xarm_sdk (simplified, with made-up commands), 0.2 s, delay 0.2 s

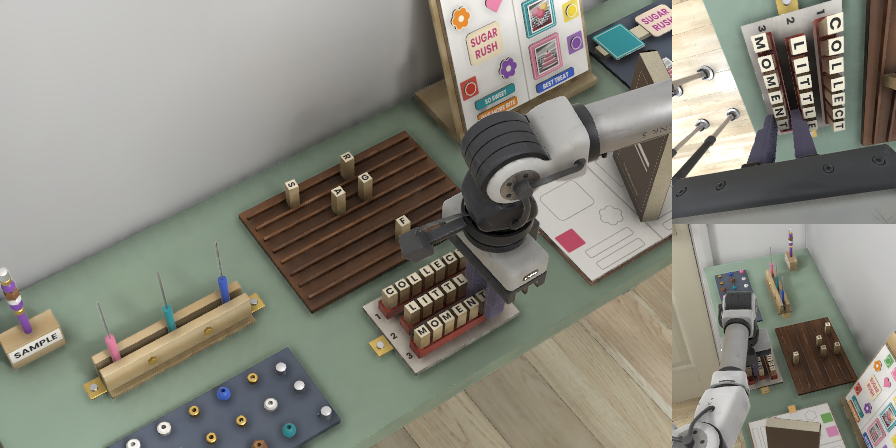R 643 30 787, 0 0 -100, 99 -16 0, 19. Camera 247 573 1769, 46 -40 -79, -67 -74 -2
arm.set_servo_cartesian([643.0, 29.5, 787.2, -179.9, 0.2, 80.7])
arm.set_gripper_position(144)

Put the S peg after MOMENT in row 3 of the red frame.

arm.set_servo_cartesian([642.9, 29.7, 801.6, -179.9, 0.3, 80.7])
